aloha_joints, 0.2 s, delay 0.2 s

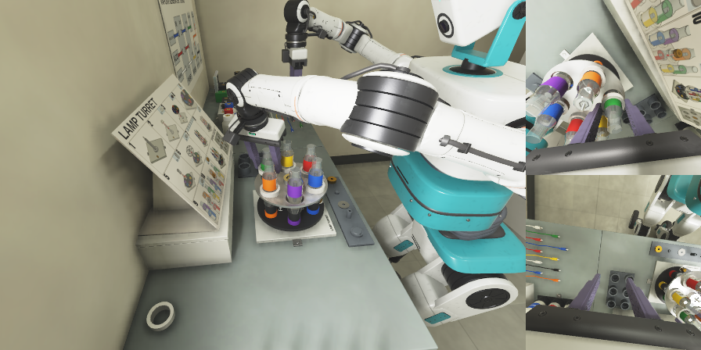R joints 121 59 -95 100 -69 108 -145, 418 -315 247, 0 0 -100, -14 99 0, 60. L joints 113 12 -112 70 -45 73 117, 502 -19 154, -12 -32 -94, 93 -36 0, 53. Torso joints 290. Base. Camera 452 576 547, 9 -81 -58, -100 -7 -5
[1.973, 0.208, -1.963, 1.225, -0.783, 1.273, 2.038, 0.41, 2.119, 1.030, -1.662, 1.748, -1.212, 1.893, -2.522, 0.47, 0.290, 0.000, 0.000, 0.000]

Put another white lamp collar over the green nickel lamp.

[1.946, 0.209, -1.976, 1.241, -0.801, 1.235, 2.039, 0.33, 2.119, 1.030, -1.662, 1.748, -1.212, 1.893, -2.522, 0.47, 0.290, 0.000, 0.000, 0.000]
